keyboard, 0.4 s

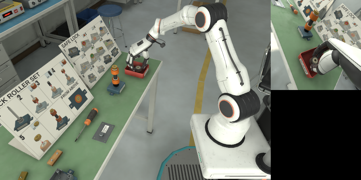R 20 798 1061, 0 100 0, -98 0 -19, 36, tips 21 37 177, 35 93 178, 9 95 178, -15 61 79, -31 59 72. Camera 1654, 0 69 73, 100 0 0

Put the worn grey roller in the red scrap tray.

> z12 thumb 0 -9 1 index 0 9 1 middle 0 8 1 ring 0 -2 2 little -1 -1 2
